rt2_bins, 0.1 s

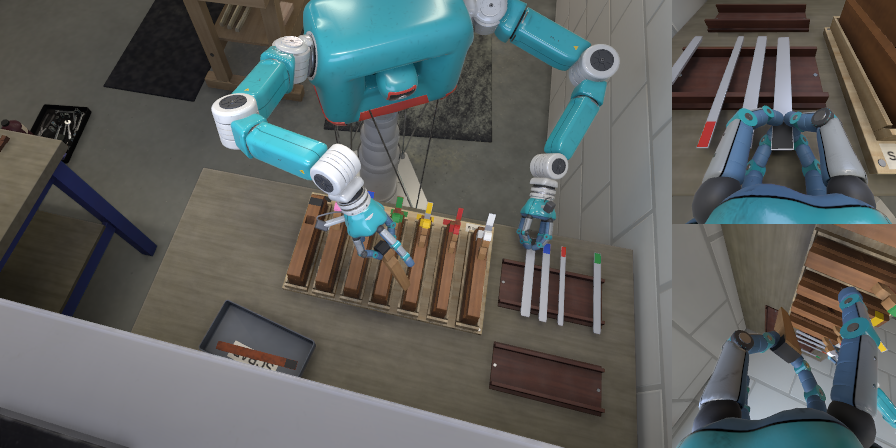R 632 -214 293, 47 29 -83, -50 86 1, 15, tips 0 -15 122, 75 0 122, 0 13 121, -76 0 122. L 637 202 17, 76 -44 -47, -7 -78 62, 5, tips 0 9 120, 10 0 120, 0 -9 120, -8 0 120. Base. Camera 942 -347 1126, -43 6 -90, 27 96 -7

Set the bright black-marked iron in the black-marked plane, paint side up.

0 128 128 128 128 128 128 254 128 128 128 128 128 128 128 128 128 128 128 128 129 128 134 128 128 128 255 128 126 125 125 128 124 128 130 124 130 128 124 128 128 128
